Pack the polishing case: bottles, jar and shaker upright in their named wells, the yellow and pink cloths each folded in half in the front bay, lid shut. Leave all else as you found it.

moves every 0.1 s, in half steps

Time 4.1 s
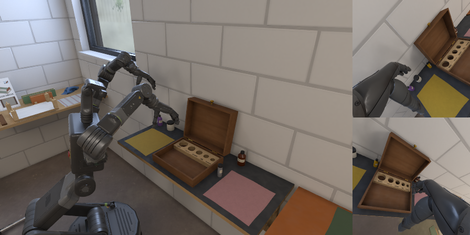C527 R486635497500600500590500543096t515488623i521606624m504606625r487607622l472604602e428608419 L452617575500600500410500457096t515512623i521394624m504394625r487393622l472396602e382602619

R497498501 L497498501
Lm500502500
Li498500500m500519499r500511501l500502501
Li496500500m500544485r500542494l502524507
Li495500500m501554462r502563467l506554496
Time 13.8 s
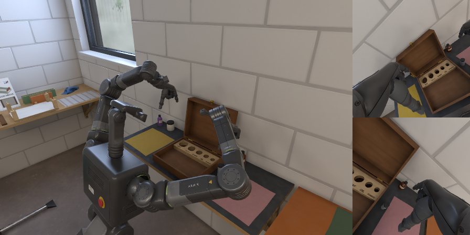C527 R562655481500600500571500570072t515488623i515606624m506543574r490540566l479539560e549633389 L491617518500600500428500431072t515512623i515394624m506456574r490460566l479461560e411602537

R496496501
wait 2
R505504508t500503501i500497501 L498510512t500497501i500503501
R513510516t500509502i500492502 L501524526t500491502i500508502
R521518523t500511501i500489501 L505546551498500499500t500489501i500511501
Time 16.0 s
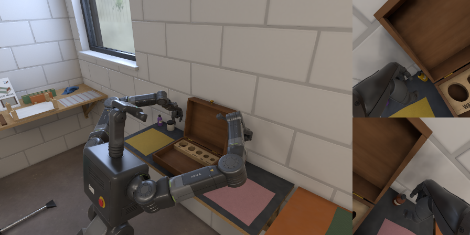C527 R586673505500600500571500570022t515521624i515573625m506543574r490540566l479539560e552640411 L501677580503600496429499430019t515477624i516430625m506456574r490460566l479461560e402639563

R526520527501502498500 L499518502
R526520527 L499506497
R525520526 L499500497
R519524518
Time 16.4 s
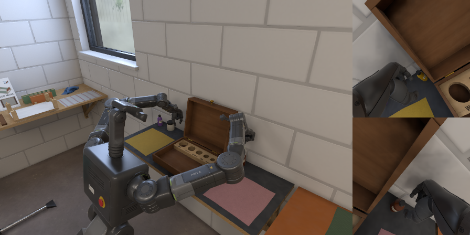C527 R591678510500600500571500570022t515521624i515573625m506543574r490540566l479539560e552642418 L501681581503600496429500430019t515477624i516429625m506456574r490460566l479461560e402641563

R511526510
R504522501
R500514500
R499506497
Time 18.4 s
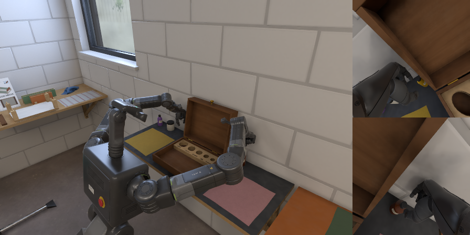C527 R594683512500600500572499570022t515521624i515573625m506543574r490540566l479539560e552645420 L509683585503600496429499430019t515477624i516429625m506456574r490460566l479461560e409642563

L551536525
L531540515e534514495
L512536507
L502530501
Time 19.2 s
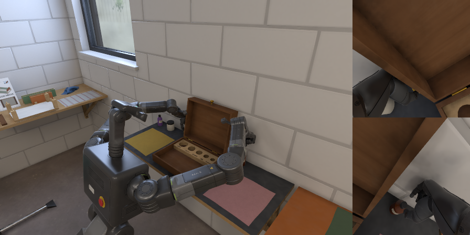C527 R594684512500600500572500570022t515521624i515573625m506543574r490540566l479539560e552645420 L515694588503600496429500430019t515477624i516429625m506456574r490460566l479461560e416646562

hold
Lt500495500i500503500
hold
Li500503500
Lt499496500i499503500
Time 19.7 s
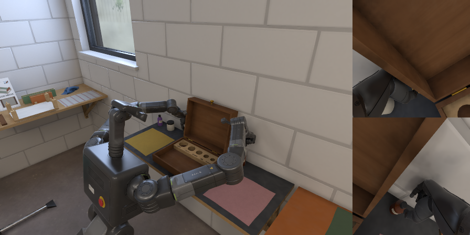C527 R594683512500600500572499570022t515521624i515573625m506543574r490540566l479539560e552645420 L515694588504600496429500430013t515472624i516432625m506456574r490460566l479461560e416646562

Li499503500
Lt500496500i500504500
Lt500496500i500504500
Lt500496500i500504500
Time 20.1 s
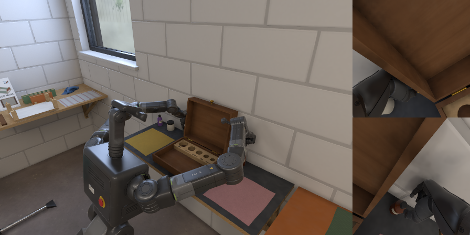C527 R594683512500600500572499570022t515521624i515573625m506543574r490540566l479539560e552645420 L515694588503600496429500430007t515468624i515436625m506456574r490460566l479461560e416646562

Lt500496500i500502500
Lt501495498i501505498m500500499r500500499l500500499
Lt501489496i502512496m500500497r500500497l501500497
Lt502484494i503517494
L498488499i502515495m500500497r500500497l501499497
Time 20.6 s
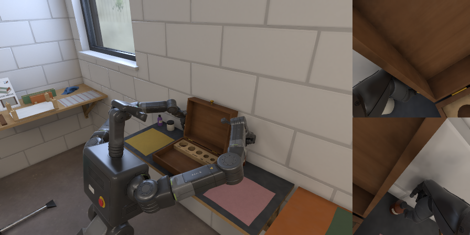C527 R594684512500600500572500570022t515521624i515573625m506543574r490540566l479539560e552645420 L515694588503600496429500430004t515466624i516438625m506456572r490460564l479461557e416646562

L497470497i502515495m500500497r500500497l501500497
L486448486m500500497r500500497l500500498
L465430468m500500497r500500497l500500498
L443428447
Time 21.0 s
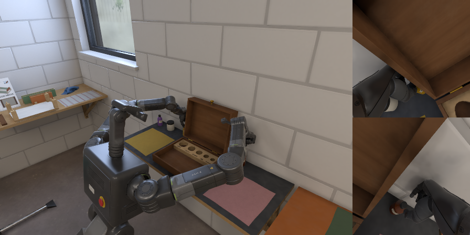C527 R594684512500600500572500570022t515521624i515573625m506543574r490540566l479539560e552645419 L513688586504600496429500430004t515466624i515438625m506456569r491460561l479461555e413643562

L428442429m500500497r500500497l500499498e433470503
L436458413e441470498
L462468399m500500497r499499498l500499498
L506478396
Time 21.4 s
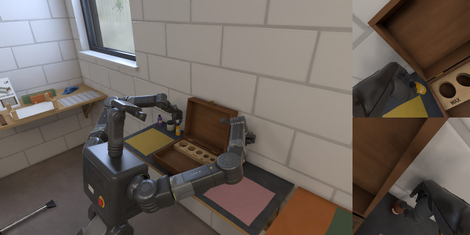C527 R594683512500600500571499570022t515521624i515573625m506543574r490540566l479539560e552644420 L501677572504600497429501430004t515466624i515438625m507456566r491460558l479460553e402637562

L547488400m500499497r500499499l500499499
R501498498 L574496408e587476477
L582498411r500499499l500499499e595474469
L581496413
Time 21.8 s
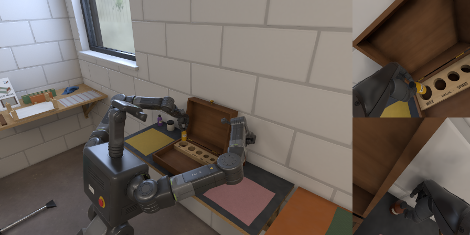C527 R594684512500600500572500570022t515521624i515573625m506543574r490540566l479539560e552645420 L513676550503600496429500430004t515466624i515438625m507455563r490459557l478458551e417632558

L581494413
L583498413r500499499
L582500415e595494445
L582500415e593496438
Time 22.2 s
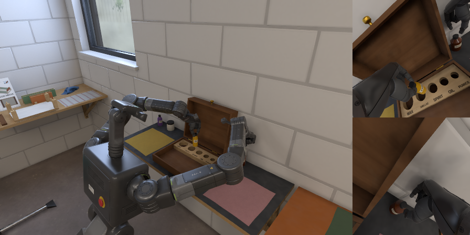C527 R594683512500600500572499570022t515521624i515573625m506543574r490540566l479539560e552645420 L530675533503600496429499430004t515466624i515438625m507455562r490458556l478458551e436630548

L580500414e589500432
L563510434e569506444
L533530461
L510534491
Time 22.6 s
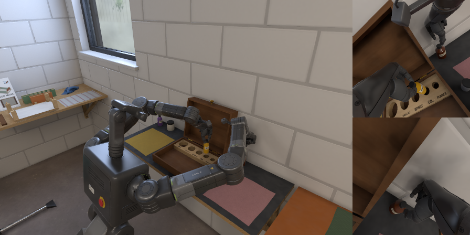C527 R594683512500600501572499570022t515521624i515573625m506543574r490540566l479539560e552644419 L543678520503600496429500430004t515466624i515438625m507455562r490457556l478458551e450630537

L497532501
L497514503
hold
hold
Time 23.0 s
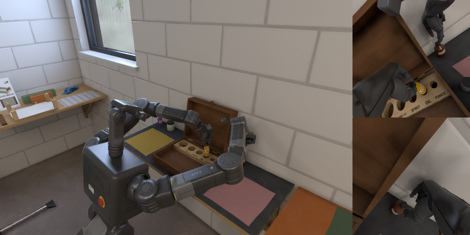C527 R594684512500600500572500570022t515521624i515573625m506543574r490540566l479539560e552644420 L543682520503600496429500430004t515466624i515438625m507455562r490457556l478458551e451633538

hold
hold
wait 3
L496498501
hold
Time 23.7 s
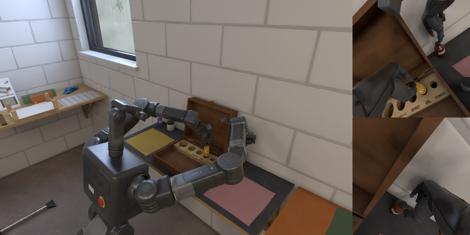C527 R594683512500600500572499570022t515521624i515573625m506543574r490540566l479539560e552644420 L543682520503600496429500430004t515466624i515438625m507455562r490457556l478458551e451633538

hold
hold
R496510499 L496500501
R496524499 L496504501
R496534499 L496508501
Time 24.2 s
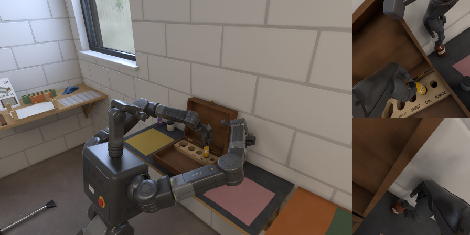C527 R594687512500600501572500570022t515521624i515573625m506543574r490540566l479539560e553645419 L543683520503600496429500430004t515466624i515438625m507455562r490457556l478458551e451633538

R497530501t499503500i500497500 L498514499
R497528501t499505500i500495500 L496522499
R496522501t500505500i500495500 L496528499t501486495
R496512499t500505500i500495500 L496526499
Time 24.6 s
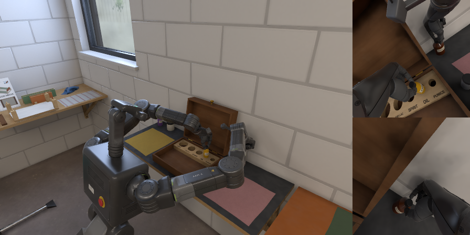C527 R594692512500600500572500570016t515525624i515569625m506543574r490540566l479539560e553648419 L543688520503600496429500430004t515466624i515438625m507455562r490457556l478458551e451635539

Rt500504500i500495500 L496522499
Rt500504500i500495500
Rt500504500i500494500 L496502499
Rt500504500i500496500
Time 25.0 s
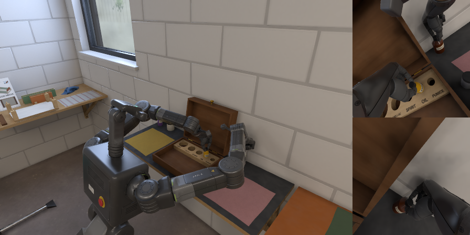C527 R594693512500600501572499570009t515529625i515564626m506543574r490540566l479539560e553648419 L543691519503600496429500430004t515466624i515438625m507455562r490457556l478458551e451637540

Rt500503499i500496499
Rt501509497i502490497m500500498r500501498l500500498
Rt502515495i503484494m500500497r500500497l500500497
Rt502517495i503483494m500500497r500500497
Rt501517494i502483494m500500497r500500497l501500497
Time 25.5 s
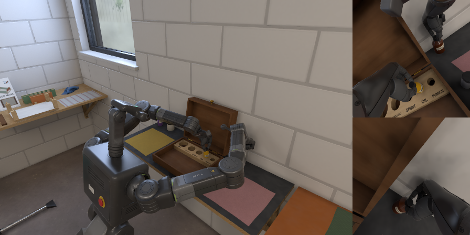C527 R594693512500600500572500570008t515530624i516562625m506543571r490540563l479539557e553649419 L543691519503600496429500430004t515466624i515438625m507455562r490457556l478458551e451637540

Rm500500497r500500497
Rm500500497r500500497l501501498
Rt502517495m500500497r500500497l500500498
R496494501
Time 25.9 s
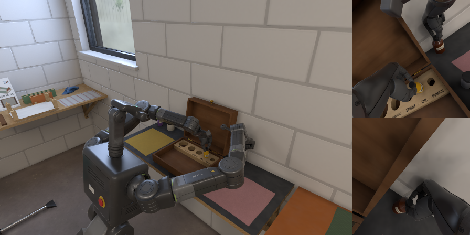C527 R594693512500600500572500570008t515530624i515562625m506544568r491540560l479540555e553649419 L543691519503600496429500430004t515466624i515438625m507455562r490457556l478458551e451637540

Rm500500497r500501497l500500498
hold
R497496501
Rm500501498r499501499l500501499
hold
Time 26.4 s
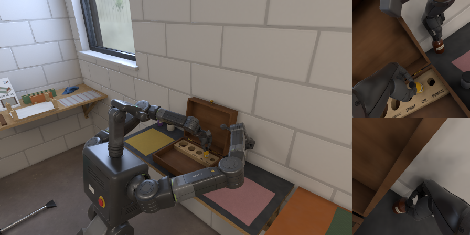C527 R594693512500600500572499570008t515530624i515562625m506544565r491541557l479540552e553648419 L543691519503600496429500430004t515466624i515438625m507455562r490457556l478458551e451637540

Lt500493498i501508498
Rm500501499r500501499l500501499 Lt500501500i500501500
L496496501i500499500
L496494501t500501500i500498500
R496486499 Lt500501500i500498500
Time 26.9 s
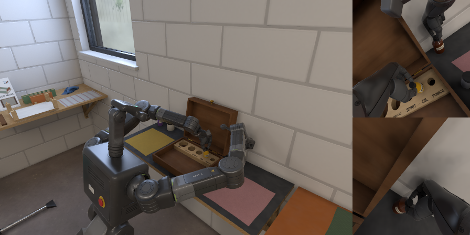C527 R594693512500600500572499570009t515530624i515562625m506545562r490542556l478541551e553648419 L542691520503600496429500430008t515468624i515436625m507455562r490457556l478458551e451637540

R494472498e498486506 L498494499t500502500i500498500
R486446493e495472496 L498486499t500509500i500493500m500501504r500500503l500502503e501492496
R470422483e495462485 L498472499t500509500i500494500m500502507r500501503e498484493
R450408467e495458466 L488454509t500506500i500497500m500502507r500502507l501502506
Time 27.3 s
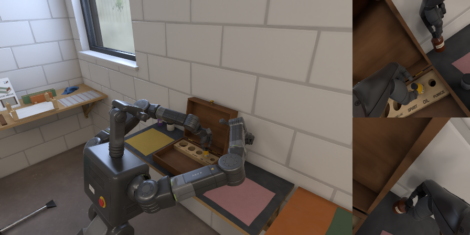C527 R592684511500600501572499570009t515530624i515562625m506545562r490542556l478541551e553644417 L543688520503600496429500430017t515475624i515430625m507456566r490458558l478460553e451635539

R432418454e496462452 L470442523t500507500i500494500m500500506
R421426448 L449448547t500512500i500489500m500499505
R416430450 L430470568t501516500i500484500r500500502l500500502
R411440465 L422494580t500512500r500500502l500500502
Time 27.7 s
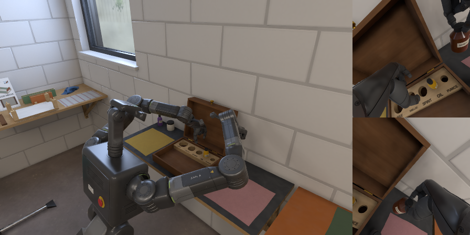C527 R577669501501600501572499570009t515530624i515562625m506545562r490542556l478541551e552636406 L534679527504600496429500430035t515487624i515418625m507456573r490459563l479461557e441630545

R403446490 L418500583
R402462524e485464524 L419500581r500500502l500500501
R404476554e481464557 L417498582e407510545
R409490575e479470580 L417496582e409512535
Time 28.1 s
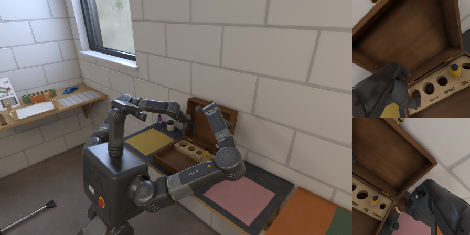C527 R557661506501600501572499570009t515530624i515562625m506545562r490542556l478541551e549630409 L516680546504600496429500430045t515494624i515412625m507456574r490460566l478461559e424633556

R412494583e476476589 L417496580e406512530
R415498582e471480590 L417498580e410518525
R417498580e465482589 L420498579e411522521
R417498580e460484592 L423496583e414524513
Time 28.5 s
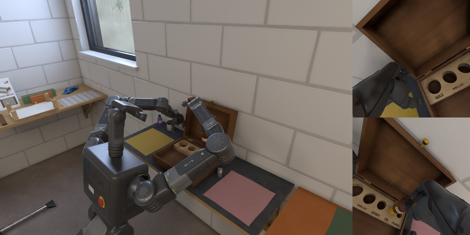C527 R542661521500600500572500570009t515530624i515562625m506545562r490542556l478541551e543625427 L502679561504600496429500430045t515494624i515412625m507456574r490459566l478461559e405636562

R417496580e454488592 L428496586e424524510
R418504579e451494588 L438496592503494499500e440520506
R425520571e453504581 L453500594504480499500e464516504
R444544554e467512562 L470498600509470499500e487506500
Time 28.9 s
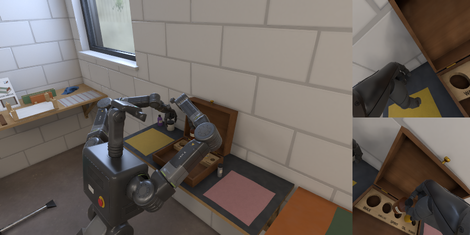C527 R524664539500600500572500570009t515530624i515562625m506545562r490542556l478541551e534624444 L489679582505600498435502424045t515494624i515412625m507456574r490459566l478461559e392640563

R471568528 L482498602511464500500
R491576507 L491496605513462500500
R499566497 L495496607513462498500
R499544497 L493496606513462498500
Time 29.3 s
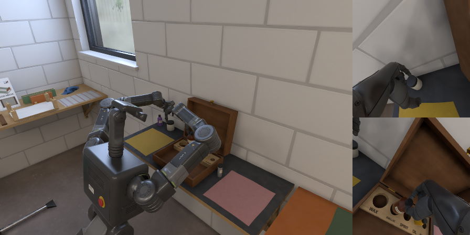C527 R522678541500600500572500570009t515530624i515562625m506545562r490542556l478541551e534629449 L487680604505600507456508411045t515494624i515412625m507456574r490459566l478461559e395641563

R499526497 L491496605511464498500
R499510497 L494500587509470499500e543500499
R501502496 L497512554507480498500
L500516523506490500500
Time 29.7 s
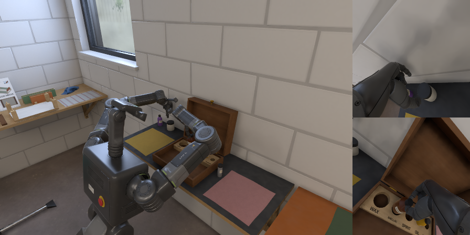C527 R522681541500600500571499570009t515530624i515562625m506545562r490542556l478541551e534631449 L486681620504599512473513405045t515494624i515412625m507456574r490459566l478461559e402641563

R499498496 L500518506
L501508498
L501502496
hold
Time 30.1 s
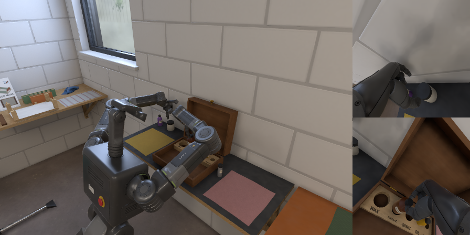C527 R522681541500600500572499570009t515530624i515562625m506545562r490542556l478541551e534631449 L486683621503599513473514405045t515494624i515412625m507456574r490459566l478461559e402642564

hold
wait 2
R502498494 L502496494
L503496492
R502498494
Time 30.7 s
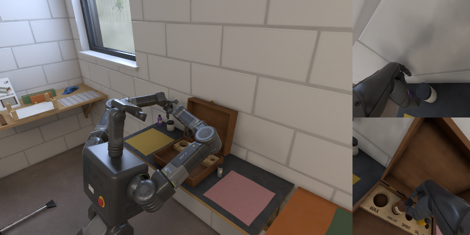C527 R522681541500600500572499570009t515530624i515562625m506545562r490542556l478541551e535631449 L486683620503599513473514405045t515494624i515412625m507456574r490459566l478461559e403642564

hold
hold
R499500497 L499510496501500498500
R499504496 L499526496503500499500
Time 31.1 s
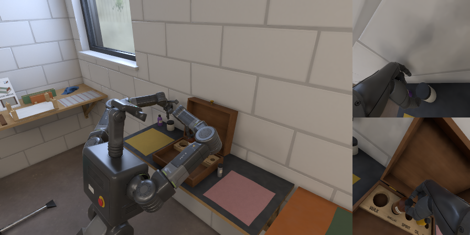C527 R522681541500600500572499570009t515530624i515562625m506545562r490542556l478541551e535631449 L487684620504599514474514405045t515494624i515412625m507456574r490459566l478461559e402643564

R499510496 L501544496504500499500
R501512496 L501552496504500499500
R501520496 L501548496
R501526496 L499538496503500499500t500496500i500504500e501512503
